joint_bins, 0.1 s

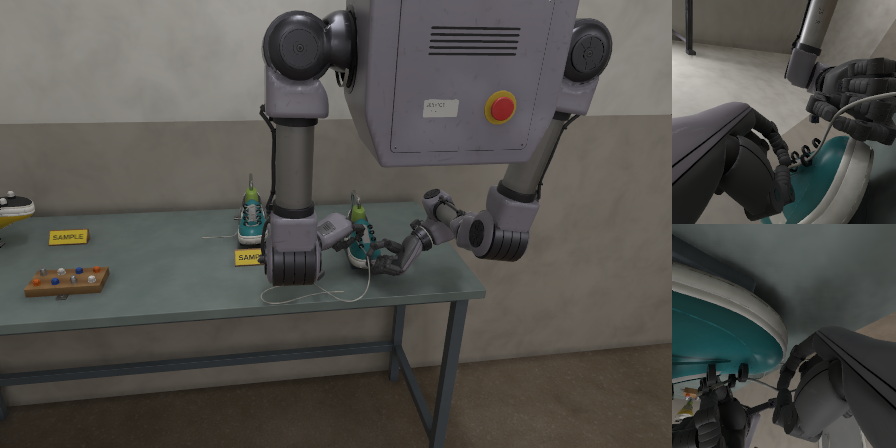R joints -3 -9 87 54 -99 101, 325 24 881, 1 98 17, -35 16 -92, 0, tips 16 40 109, 21 51 110, 5 44 66, -12 42 59, -27 39 54. L joints -9 2 88 102 -63 -123, 407 32 892, 57 -63 -52, -4 61 -79, 0, tips 15 -38 108, 21 -50 110, 5 -45 63, -12 -43 56, -28 -40 51. Torso joints 587. Base. Camera -737 297 1496, 89 -16 -43, -17 -99 3

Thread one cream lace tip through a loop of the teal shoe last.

128 128 128 128 128 128 12 128 127 128 128 129 128 128 129 129 128 128 130 127 128 129 128 128 128 128 128 128 1 128 128 128 128 128 128 128 128 128 128 128 128 128 128 128 128 128 128 128
